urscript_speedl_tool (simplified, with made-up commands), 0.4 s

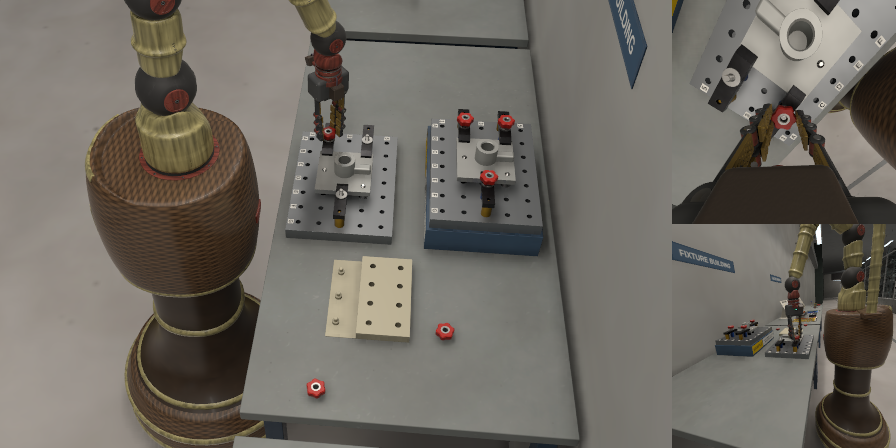R -24 1317 1508, -1 100 0, -83 -1 -56, 37. Base. Camera 1427, 0 74 67, 100 0 0

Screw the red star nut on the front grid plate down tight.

speedl(in_tool([0.000, 0.000, 0.001, 0.00, 0.00, 0.00]), a=5)
rq_move(163)
set_base([0.000, 0.000, 0.000])
